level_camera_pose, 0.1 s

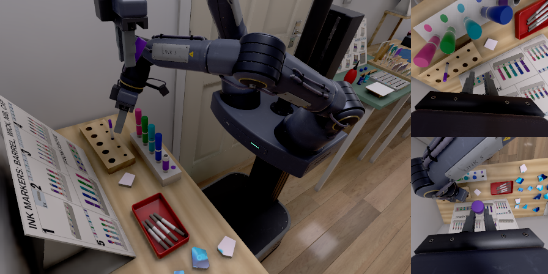R -134 231 496, 0 100 -1, 58 -1 -82, 19. L -193 478 570, -28 91 -30, 13 -27 -95, 22. Base. Camera 631, 8 65 76, 99 -12 0
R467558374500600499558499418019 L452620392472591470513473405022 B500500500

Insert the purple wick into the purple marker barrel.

R467558374500600499558499418000 L443618406470594482527490404022
